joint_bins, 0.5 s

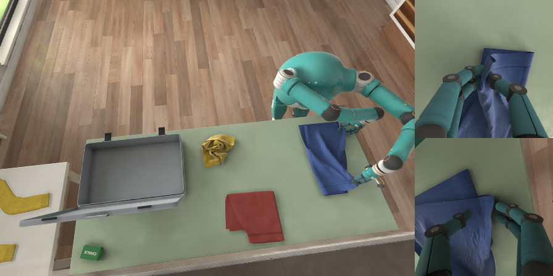R joints 137 -5 -85 70 107 -88 24, 302 224 24, -4 -17 -98, 21 96 -17, 42, tips 0 -30 145, 12 29 146, -12 29 147. L joints 122 61 -86 76 -76 70 -39, 662 163 81, 18 -22 -96, 15 -96 24, 0, tips 0 8 146, 12 -6 147, -12 -4 147. Torso joints 341. Base. Camera 953 -679 1269, -42 -1 -91, -3 100 0

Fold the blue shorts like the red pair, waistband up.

127 128 127 129 127 129 129 84 128 128 128 128 128 128 128 128 128 128 128 128 128 128 128 128 0 128 128 128 128 128 128 128 128 128 128 128 128 128
